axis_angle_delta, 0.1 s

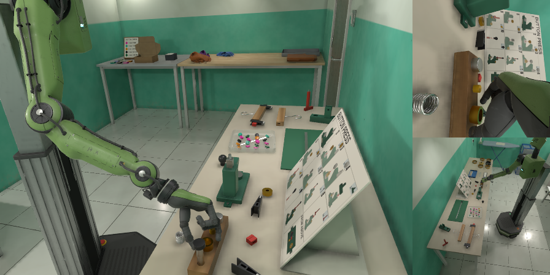R 467 -543 53, 20 -68 -71, 96 28 0, 31, tips 15 15 124, 15 78 125, 6 44 75, -10 40 66. Base. Camera 445 -1094 574, 6 91 -41, 99 -10 -6

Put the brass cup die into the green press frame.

position: 0.0 -0.1 -0.3; rotation: 0.07 -0.07 -1.00 0.3; thumb: 0.0 0.0 0.0; index: 0.0 0.0 0.0; middle: 0.0 0.0 -0.1; ring: 0.0 0.0 -0.1
base: 0.0 0.0 0.0
